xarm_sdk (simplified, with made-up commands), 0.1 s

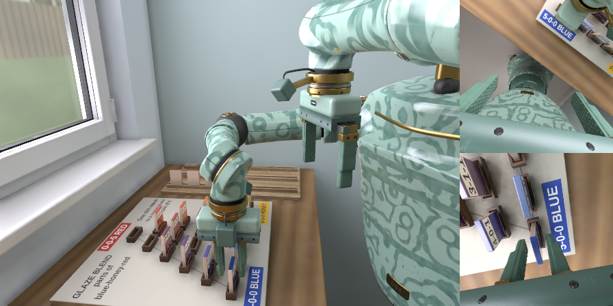R 479 -79 66, -1 -1 -100, -91 43 0, 28. L 329 -14 275, 0 0 -100, -7 -100 0, 110. Base. Camera 611 428 466, -25 -92 -31, -96 28 -4
right.set_servo_cartesian([479.2, -78.6, 66.0, 180.0, -0.8, -115.2])
right.set_gripper_position(220)
left.set_servo_cartesian([328.7, -14.3, 275.2, -180.0, 0.0, -4.2])
left.set_gripper_position(850)
base.move(0.0, 0.0, 0.0)

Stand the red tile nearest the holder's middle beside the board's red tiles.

right.set_servo_cartesian([477.5, -90.5, 99.8, 180.0, -0.8, -112.1])
left.set_servo_cartesian([328.3, -14.4, 275.4, -180.0, 0.0, -4.2])
base.move(0.0, 0.1, 0.0)
